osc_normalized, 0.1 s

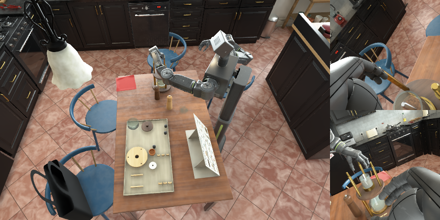R 301 -343 394, 8 86 -50, 100 -9 0, 27, tips 13 20 105, 18 59 106, 3 59 106, -11 60 102, -23 61 92. L 591 -104 327, -1 0 -100, -7 100 0, 71, tips 13 3 105, 20 -80 106, 6 -81 105, -8 -34 55, -18 -33 50. Base. Camera -83 1112 1516, 27 -52 -81, -89 -46 0

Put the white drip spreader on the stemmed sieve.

[0.000, 0.000, 0.000, 0.000, 0.000, 0.000, 0.33, 0.000, 0.000, 0.000, 0.000, 0.000, 0.000, 0.000, 0.000, 0.000, 0.000, 0.000, 0.000, 0.000, 0.000, 0.000, -0.007, 0.053, 0.079, -0.060, 0.053, 0.037, -0.77, 0.000, 0.000, 0.000, 0.000, 0.000, 0.000, 0.000, 0.000, 0.000, 0.000, 0.000, 0.000, 0.000, 0.000, 0.000, 0.000, 0.000, 0.000]
